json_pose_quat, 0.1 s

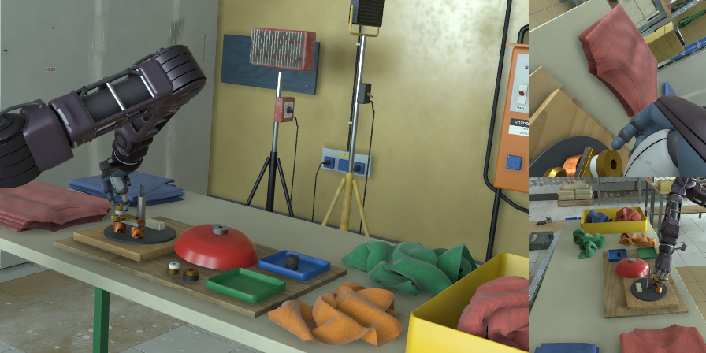R 499 6 102, 25 -6 -97, 24 97 0, 18, tips 12 17 104, 13 61 106, 6 36 62, -9 34 55, -18 33 49. Base. Camera -644 -1061 505, 84 51 -20, 53 -84 7
{"arm": {"position": [0.499, 0.006, 0.102], "rotation": [0.129, 0.117, 0.985, -0.017], "gripper": 0.018, "thumb": [0.012, 0.017, 0.104], "index": [0.013, 0.061, 0.106], "middle": [0.006, 0.036, 0.062], "ring": [-0.009, 0.034, 0.055], "little": [-0.018, 0.033, 0.049]}, "base": [0.000, 0.000, 0.000]}

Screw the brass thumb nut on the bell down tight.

{"arm": {"position": [0.500, 0.004, 0.101], "rotation": [0.130, 0.020, 0.991, -0.003], "thumb": [0.012, 0.018, 0.104], "ring": [-0.009, 0.034, 0.056]}}
